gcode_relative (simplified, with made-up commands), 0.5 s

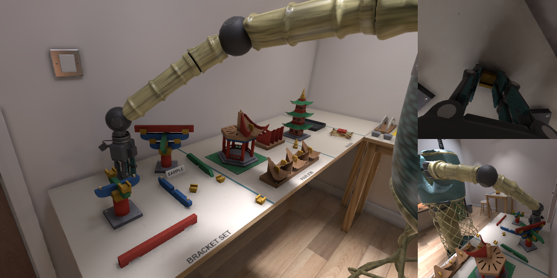R 901 -221 24, -1 0 -100, 12 -99 0, 33. Camera 329 357 502, 35 -86 -38, -92 -38 3

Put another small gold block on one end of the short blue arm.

G91 G1 X-2.2 Y2.7 Z24.2 A0.0 B0.0 C-1.0 S22.7
